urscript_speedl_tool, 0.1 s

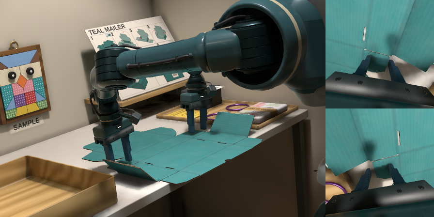R 59 475 1672, -7 100 -6, -68 -9 -72, 50. L -179 474 1413, 6 100 7, -69 9 -72, 50. Base. Camera 1273, -3 23 97, 99 12 0

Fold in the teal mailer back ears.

speedl(in_tool([-0.004, 0.004, 0.028, 0.00, 0.00, 0.00]), a=5) # right
rq_move(138) # right
speedl(in_tool([-0.007, -0.008, 0.019, 0.00, 0.00, 0.00]), a=5) # left
rq_move(138) # left
set_base([0.000, 0.000, 0.00])
